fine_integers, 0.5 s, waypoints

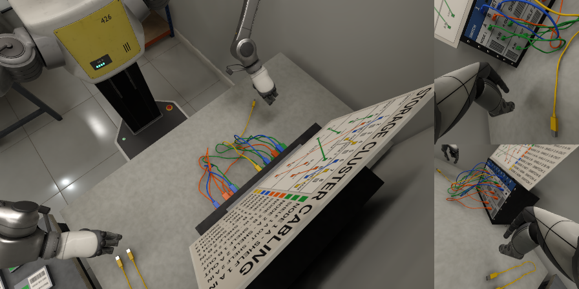R 620 -347 193, 13 21 -97, 66 71 25, 8, tips 16 34 134, 17 68 135, 7 47 80, -11 43 71. L 549 406 127, 20 34 -92, -96 26 -12, 14, tips 15 -29 134, 16 -72 136, 7 -47 80, -11 -44 71. Base. Camera 829 -98 941, -29 24 -93, 65 76 -1
62010,-34706,19323,11192,28603,3857,771,1577,3363,13418,1665,6823,13543,677,4687,7979,-1070,4347,7090,54903,40639,12678,-17022,21685,2005,1401,1506,-2922,13398,1619,-7181,13572,668,-4704,8009,-1052,-4353,7137,0,0,0

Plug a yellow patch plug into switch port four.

62086,-34756,19242,11197,28614,3872,809,1561,3367,13419,1697,6880,13587,669,4763,7985,-1068,4361,7028,48717,39321,7016,-19631,15876,8164,1414,1503,-2863,13411,1593,-7237,13576,659,-4693,8005,-1050,-4352,7147,5,0,4
